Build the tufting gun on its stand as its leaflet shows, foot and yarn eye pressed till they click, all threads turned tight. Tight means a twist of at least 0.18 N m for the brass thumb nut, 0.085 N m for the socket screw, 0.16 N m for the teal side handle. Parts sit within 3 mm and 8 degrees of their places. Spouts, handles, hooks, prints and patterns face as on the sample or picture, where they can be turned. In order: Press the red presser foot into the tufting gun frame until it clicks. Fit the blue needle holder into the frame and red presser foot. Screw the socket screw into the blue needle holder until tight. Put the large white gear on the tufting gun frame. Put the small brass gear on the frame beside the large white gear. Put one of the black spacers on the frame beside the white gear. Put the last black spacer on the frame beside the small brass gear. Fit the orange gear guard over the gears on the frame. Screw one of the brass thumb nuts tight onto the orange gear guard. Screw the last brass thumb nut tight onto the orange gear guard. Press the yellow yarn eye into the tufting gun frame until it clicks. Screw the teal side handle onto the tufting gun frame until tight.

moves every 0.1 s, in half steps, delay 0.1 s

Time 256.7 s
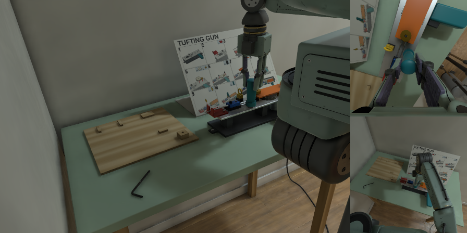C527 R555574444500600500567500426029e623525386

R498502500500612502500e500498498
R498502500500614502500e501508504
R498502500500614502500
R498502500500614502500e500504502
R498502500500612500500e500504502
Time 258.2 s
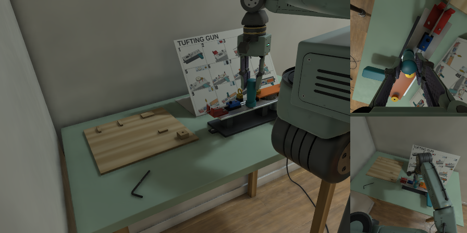C527 R555574444500600500429500570029e623525386

R500502500500614500500e502500498
R500502500500612500500e502506502
R500502500500592500500
R500502500500566500510
R500502500500540500500
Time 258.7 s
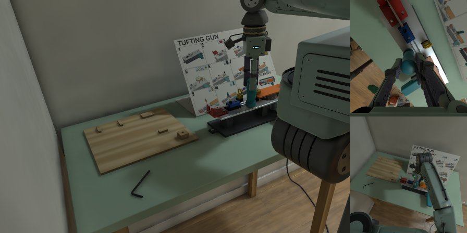C527 R555574444500600500518500598029e623525386

R500500500500520500500
hold
hold
R500498500500478500500
R500498500500450500500
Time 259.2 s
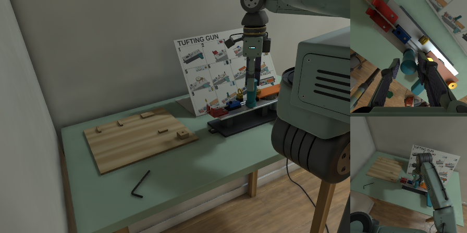C527 R555574444500600500536500593039e622523385

R500498500500420500500
R500500500500400500500
R500500500500390500500e505544519
R500502500500386500500e503520508
R500500500500386500500e500504502
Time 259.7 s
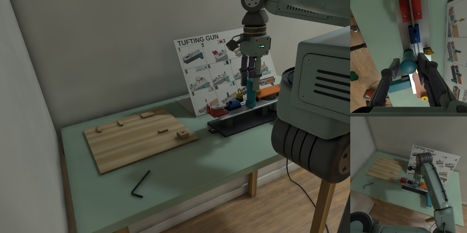C527 R555574444500600500465500594039e624533389

R500500500500388500500e500496498
R500500500500388500500e500500500
R500500500502386500500e502508502
R500500500502386500500e500502500
R500500500500386500500e500500500
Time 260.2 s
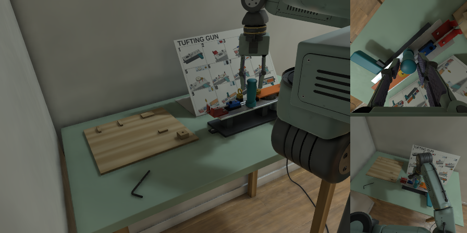C527 R555574444500600500402500519039e624534389

R500500500500386500500e498492498
R500500502500388500500e498500502
R500500500500388498500e500498500
R500500500500388500500e500504502
R500500500500388500500e500496498
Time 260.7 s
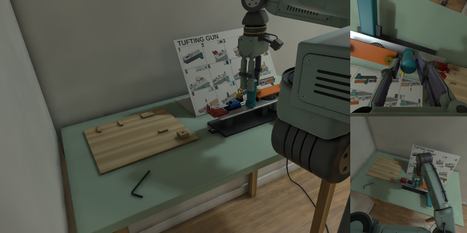C527 R555574444500600500434500425039e624534390

R500500500500386500500e502508502
R500500500502388500500e498498500
R500500500500386500500e500504502
R500500500500388500500e500494498
R498500500500388500500e500502502
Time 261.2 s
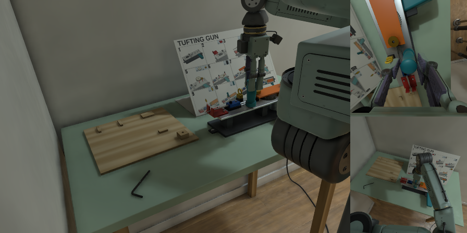C527 R555574444500600500529500404039e624534390

R500500500500386500500e499492496
R500500500500388500500e500502500
R502500500502388500500e501492494
R500500500502388500500e500504502
R500500500500388500500e500504502
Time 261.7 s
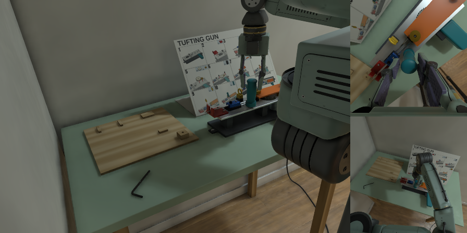C527 R555574444500600500597500475039e624533389

R498502500500390500500e499506504
R500500500500410500500e501510504
R500500498500432500461
R500500500500460500500
R500500500500480500500
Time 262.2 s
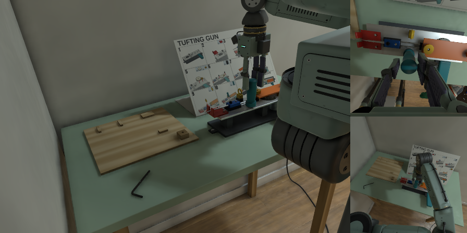C527 R555574444500600500582500557039e624536390

hold
R500500500500498500500
hold
hold
hold
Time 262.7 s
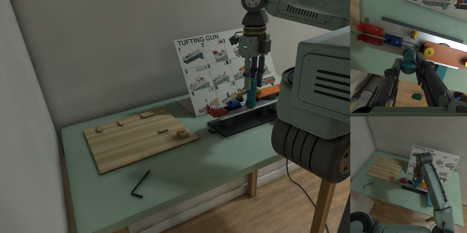C527 R555574444500600500576500564030e624537391

hold
R500500498500524500500e499484494
R500500498500552500500
R500500500500580500500e498468486
R500500500500602500500e495458483
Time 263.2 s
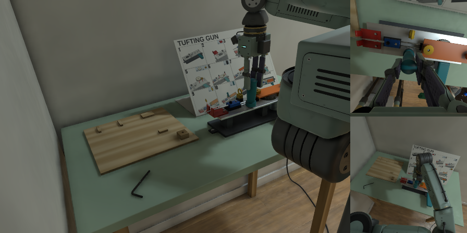C527 R555574444500600500586500551029e624535390

R500500498500612500500e494452479
R498500498500614500500
R498500498500612500500e497482492
R498500500500612500500
R498500500500612500500e498498500
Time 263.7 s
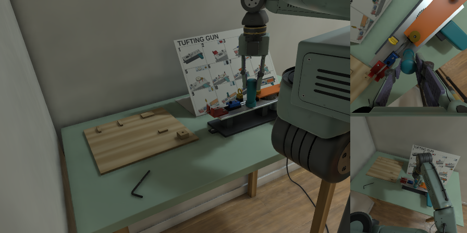C527 R555574444500600501590500457029e623526386

R498500500500612502500e500500500
R498500500500614502500e501506504
R498500500500614502500
R498500500500614502500e500502500
R498500500500614500500e500500500
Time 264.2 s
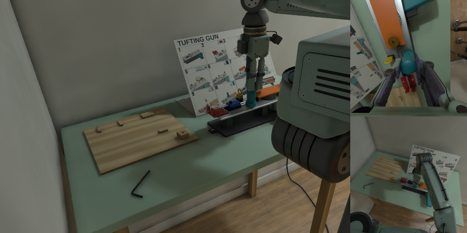C527 R555574444500600500510500401029e623525386

R498500500500616500500e500504502
R498500500500614502500e502506502
R498500500500614502500e502504500
R498500500500614500500e500500500
R498500500500614502500e500498498
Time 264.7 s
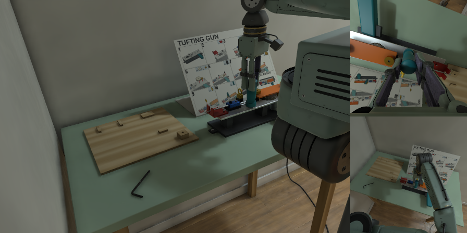C527 R555574444500600500420500440029e623525386

R498500500500612502500e501508504
R498500500500614500500
R500500500500614502500e502504500
R500500500500612502500
R500500500500614500500e502506502
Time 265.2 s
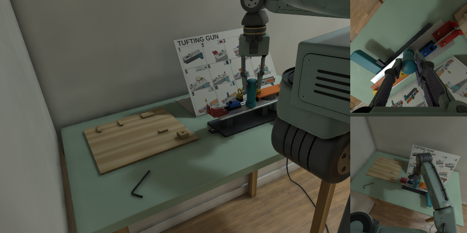C527 R555574444500600500407500537029e623525385

R500500500500614500500e502506502
R500500500500614500500e503510504
R500500500500612500500
R500500500500610500500e500500500
R500500500500592500500
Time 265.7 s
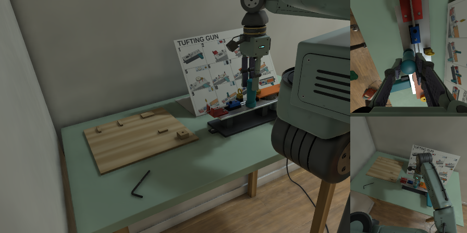C527 R555574444500600500484500599029e623525386

R500500500500566500510e500504502
R500500500500540500500
R500500500500520500500
R500500500500508500500
hold
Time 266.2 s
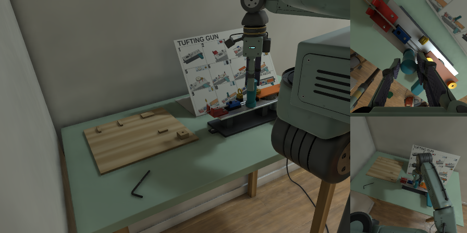C527 R555574444500600500537500593039e623525386

hold
hold
hold
R500500500500476500500
R500500500500450500500
R500502500500420500500
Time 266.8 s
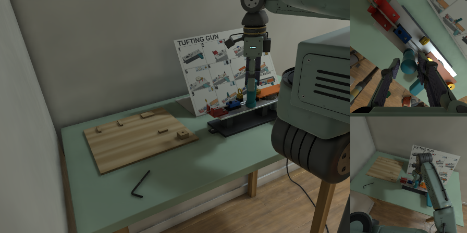C527 R555574444500600500527500596039e623526386

R500500500500400500500e505540517
R500500500502388500500
R500500500502388500500e501512506
R500502500500388500500e500502502
R502500500500388498500e499490496
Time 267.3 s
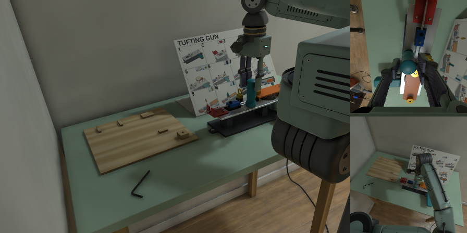C527 R555574444500600501438499579039e624534389

R500500500500388500500e498502502
R500500500500388500500e500496498
R500500500500386500500e498502502
R500500500500388500500e498492498
R498500500500388500500e498500502
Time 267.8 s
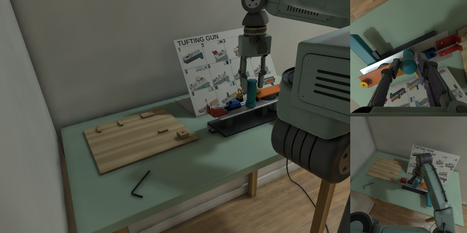C527 R555574444500600500401500488039e624534389

R500500500500386500500e498500502
R500500500500384500500e500506502
R500500502502388500500e500496498
R500500500502386500500e500500500
R500500500500386500500e500494498
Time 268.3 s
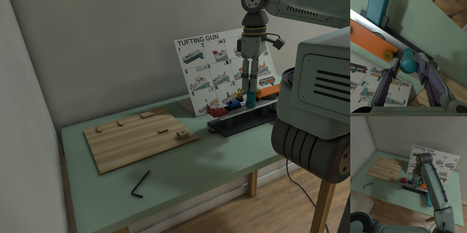C527 R555574444500600500458500409039e624534389

R500500500500386500500e500500500
R500500500500384500500e500496498
R500500500500386500500e500500500
R500500500500388500500e501508504
R500500500502386500500e500504502
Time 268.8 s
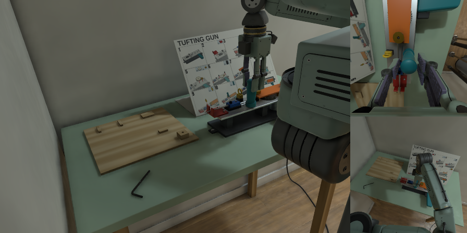C527 R555574444500600500556500417039e624533389

R500500500502386500500e500502500
R500500500500386500500e500496498
R500500500500384500500e498502502
R500500500500386500500e500494498
R500500498500390500500e499506504
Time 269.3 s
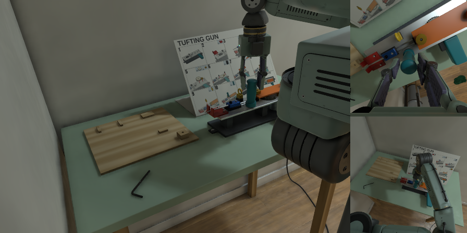C527 R555574444500600500600500506039e624534390

R500500500500410500500
R500500500500434500461e500522510
R500500500500460500500
R500500500500482500500
R500500500500494500500
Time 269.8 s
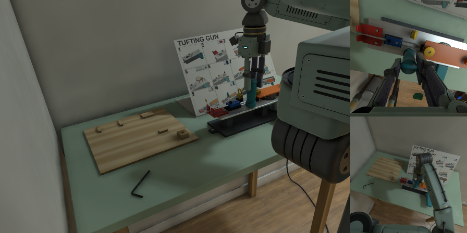C527 R555574444500600500577500564031e624537391

hold
hold
R500500500500524500500
R500500500500550500500e500478490
R500500500500580500500
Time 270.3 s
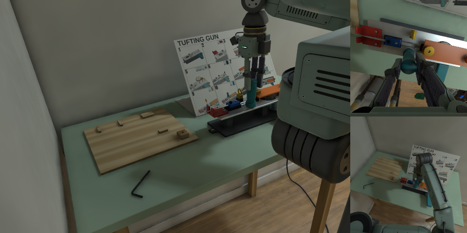C527 R555574444500600500583500556029e624537391

R498500500500602500500e497460482
R498500500500610500500
R498500500500614500500e494454479
R498500500500612500500
R498500500500612500500e497482492
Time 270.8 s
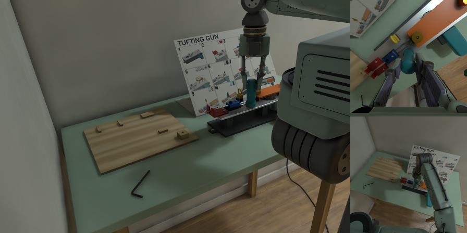C527 R555574444500600500595500468029e623528387

R498500500500614500500e500502502
R498500500500614500500e502504502
R498500500500614500500e500502502
R498500500500614500500e500498500
R498500500500612500500e500500500
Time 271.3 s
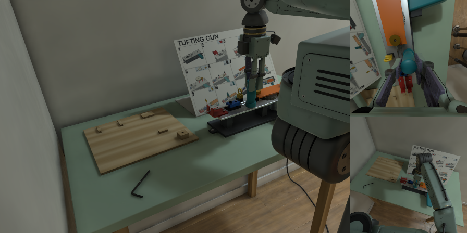C527 R555574444500600500521500402029e623526386

R498500500500612502500e500498498
R498500500500612502500e501508504
R498500500500616500500
R498500500500612502500e500504502
R498500500500612502500
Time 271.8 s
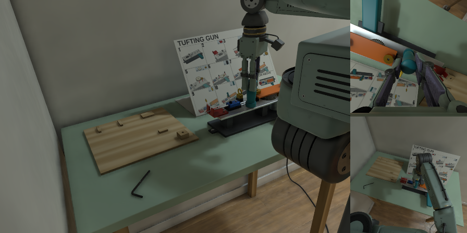C527 R555574444500600500427500432029e623525386

R498500500500612502500e500504502
R500500500500614502500e502504500
R500500500500614502500e503510504
R498500500500614502500e500500500
R498500500500614502500e500502500
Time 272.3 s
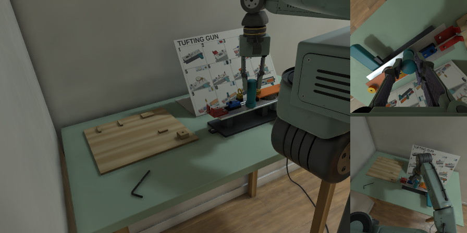C527 R555574444500600500404500527029e623525386

R500500500500614502500e502508502
R500500500500612502500e502504500
R500500500500614500500e502502500
R500500500500614500500e500498498
R500500500500608500500e502498498
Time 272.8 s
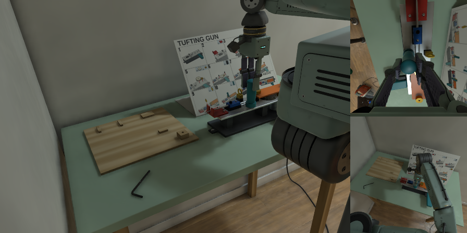C527 R555574444500600500473500596029e623526386

R500500500500590500500e502504500
R500500500500568500510
R500500500500540500500
R500500500502520500500
hold
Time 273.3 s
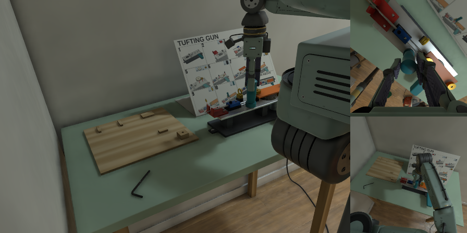C527 R555574444500600500535500594037e623525385

R500500500500502500500
hold
hold
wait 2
R500500500500476500500
R500500500500450500500
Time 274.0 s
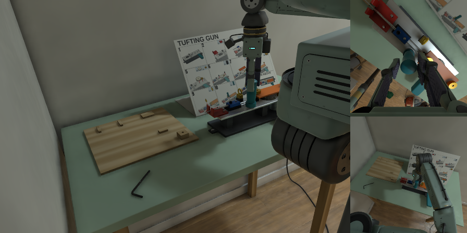C527 R555574444500600500536500593039e623524385

R500502500500420500500
R500500500500398500500e507540517
R500500500500388500500
R500500500500386500500e502520510
R500502500500388500500e500504502
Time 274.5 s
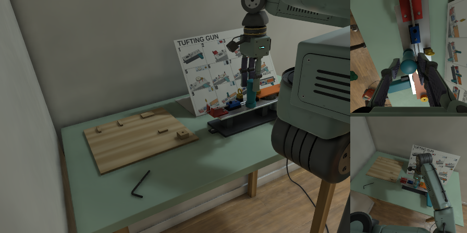C527 R555574444500600500464500593039e624534389

R500500500500386500500e500494498
R500500500500386500500e500500500
R500500500500386500500e500496498
R500500500500384500500e500500500
R500500500502384500500e500496498
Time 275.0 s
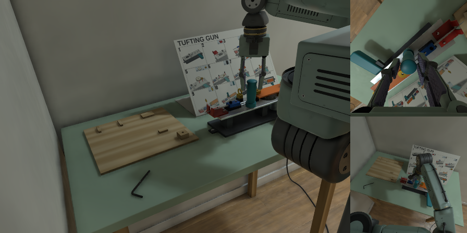C527 R555575444499600500402500519039e624534389

R500500500502386500500e500500500
R500500500500386500500e499506504
R500500500500386500500e498502502
R500500502500384500500e498502502
R500500500502384500500e500496498
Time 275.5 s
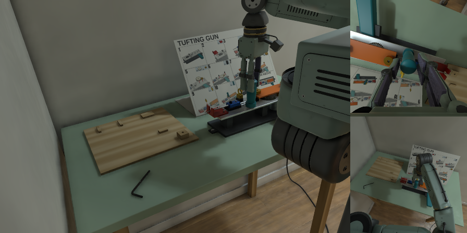C527 R555575444499600500434500425039e624534390

R498500500500390500500e500502502
R500500500500410498500e499490496
R500500500500434500461e499490496
R500500500500460500500
R500500500500482500500
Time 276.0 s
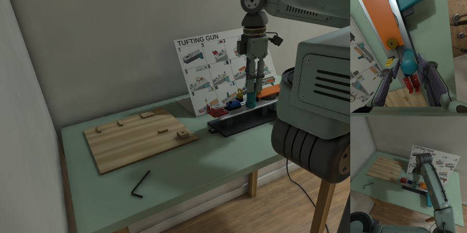C527 R555575444500600500516500401038e624533389

R500500500500492500500
hold
hold
R500500500500524500500
R500500500500552500500e498476488
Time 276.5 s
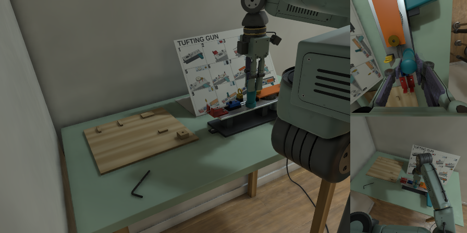C527 R555574444500600500525500403030e624534390

R500500500500584500500
R500500500500602500500e495458481
R500500500500612500500e495466485
R500500500500614500500e497484492
R500500500500616500500e500504502
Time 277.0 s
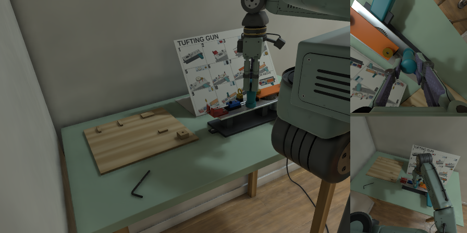C527 R555575444500600500452500412029e623526386

R500500500500616500500
R500500500500614500500e500500500
R500500498500616500500e498498500
R500500498500616500500e501508504
R500500498500610500500
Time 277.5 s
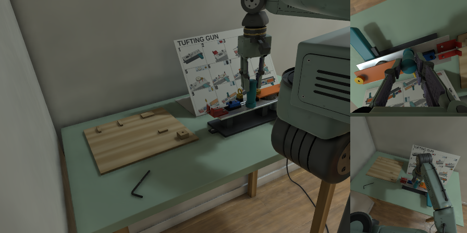C527 R555575444500600500400500498029e623526386

R500500498498586500500e498494498
R500500498500562500500e503510504
R500500500500548500500
R498500500500546500500
R498500500500546500500
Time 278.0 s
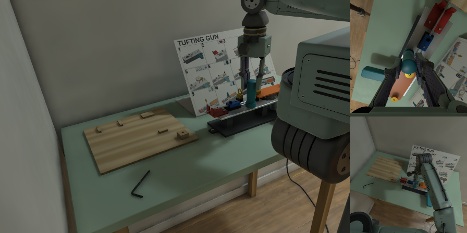C527 R555575444500600500424500565029e623526386

R498500500500544500500e500502502
R500500500500546502500e505516505
R498500500500544502500
R498500500500528500500
hold
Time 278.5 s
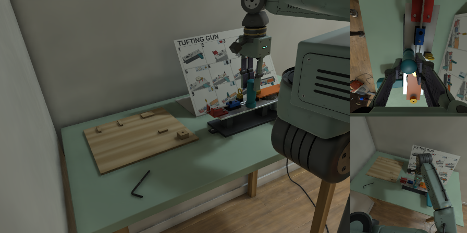C527 R555575444500600500456500590029e623526386

hold
R498500500500502500511
hold
hold
hold
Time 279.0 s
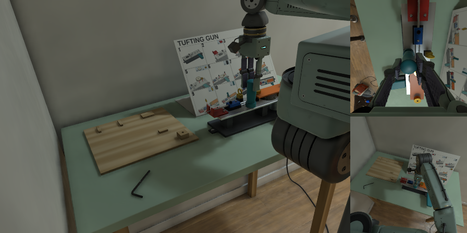C527 R555575444500600500460500592033e623526386

R502496500
R502478500
R500456498
R498434488e497500505
R500424476500500500529e498502502
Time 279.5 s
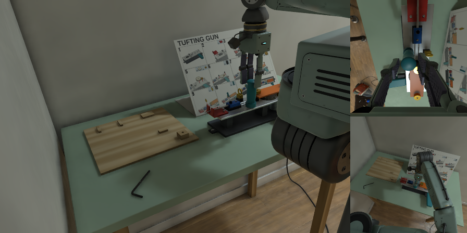C527 R555570444500600500461500592040e622524386

R500442467e503494491
R502466465e505486481
R501484469
R500494480
hold
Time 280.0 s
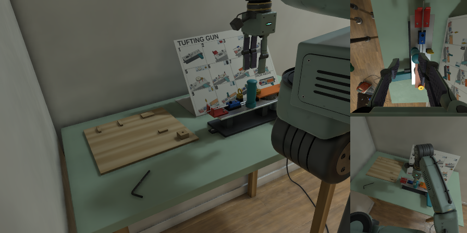C527 R555557436500600501461499592044e623523383

R500500498
hold
hold
hold
hold
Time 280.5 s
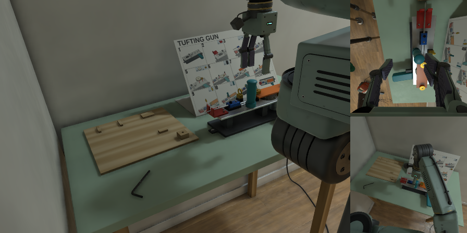C527 R555557435500600500461500592069e623523383

hold
hold
hold
hold
hold
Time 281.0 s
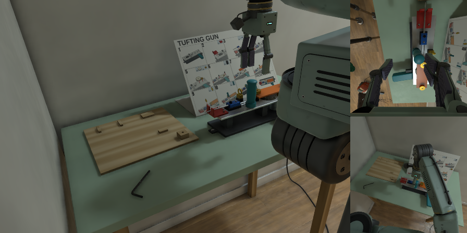C527 R555557435500600500461500592069e623523383

hold
hold
hold
hold
hold
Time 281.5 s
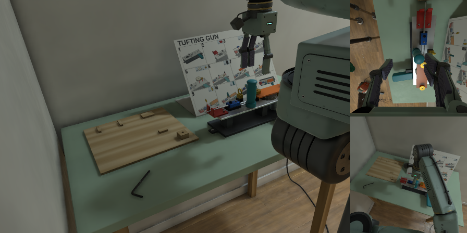C527 R555557435500600500461500592069e623523383

done
